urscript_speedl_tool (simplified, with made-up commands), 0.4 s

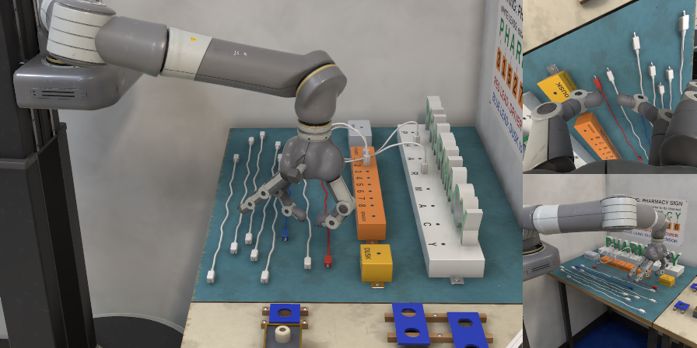R 69 765 1366, -3 100 2, -89 -4 46, 20, tips 0 -23 158, 30 125 157, 0 21 160, -30 125 157. Base. Camera 1660, -1 44 90, 100 3 0

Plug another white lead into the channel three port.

speedl(in_tool([0.028, 0.003, 0.135, -0.03, -0.02, -0.04]), a=5)
rq_move(221)
set_thumb([0.000, 0.000, 0.000])
set_index([0.000, 0.000, 0.000])
set_middle([0.000, 0.000, 0.000])
set_ring([0.000, 0.000, 0.000])
set_base([0.000, 0.000, 0.000])
